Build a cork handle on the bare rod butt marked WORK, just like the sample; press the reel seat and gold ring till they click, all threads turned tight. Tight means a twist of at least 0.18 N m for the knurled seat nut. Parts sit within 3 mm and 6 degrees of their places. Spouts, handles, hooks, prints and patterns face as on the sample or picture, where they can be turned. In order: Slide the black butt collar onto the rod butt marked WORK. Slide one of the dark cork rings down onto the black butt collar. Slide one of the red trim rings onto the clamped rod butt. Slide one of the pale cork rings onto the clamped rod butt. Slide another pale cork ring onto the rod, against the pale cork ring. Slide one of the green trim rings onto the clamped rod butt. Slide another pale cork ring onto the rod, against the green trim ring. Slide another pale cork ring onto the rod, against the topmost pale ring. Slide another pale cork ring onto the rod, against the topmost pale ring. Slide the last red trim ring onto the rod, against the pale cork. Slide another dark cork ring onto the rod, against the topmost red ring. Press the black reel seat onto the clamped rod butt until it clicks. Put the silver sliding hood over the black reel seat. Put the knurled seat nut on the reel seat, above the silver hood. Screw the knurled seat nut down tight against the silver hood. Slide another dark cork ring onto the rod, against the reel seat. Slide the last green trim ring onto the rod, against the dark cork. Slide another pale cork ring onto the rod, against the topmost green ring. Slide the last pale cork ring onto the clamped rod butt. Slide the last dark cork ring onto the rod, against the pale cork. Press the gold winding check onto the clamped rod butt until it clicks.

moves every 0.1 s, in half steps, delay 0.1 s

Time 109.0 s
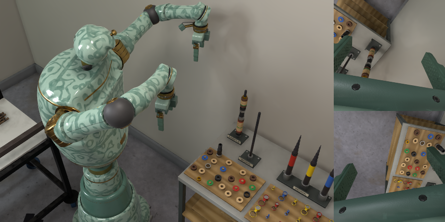C544 R498771517500600500524500597110e467703453 L531771627500600499525501597110e474740664

B504471578
B505471580
B505470582
B505469583
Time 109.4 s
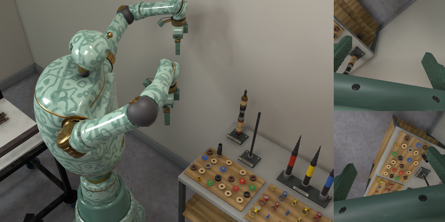C544 R500771525500600500500500600110e486703456 L506771640500600499500501600110e441740662

B505469584
B505469584
B505469583
B505469583
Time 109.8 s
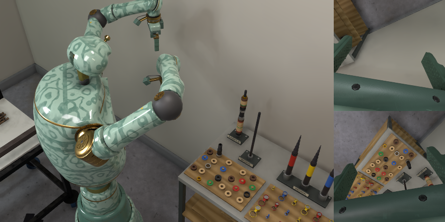C544 R500771534500600500474500597110e505703463 L476770646500600499475501597110e408740651

B505469582
B505470580
B505471578
B504472576
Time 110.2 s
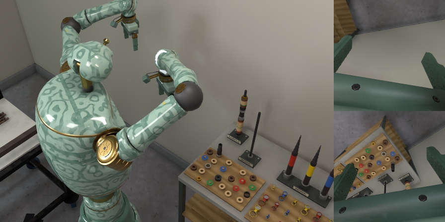C544 R499771542500600501451500587110e520703474 L448770645500600499452501588110e381740633

B504473573
B504475569
B503476565
B503477560
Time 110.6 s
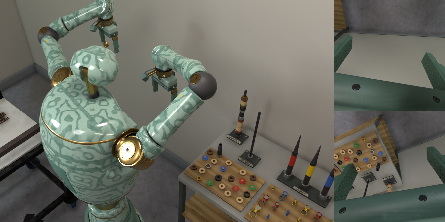C544 R495771548500600501434500575110e531703487 L424770638500600499434501575110e360740612

B503479556
B503481551
B502483546
B502485540
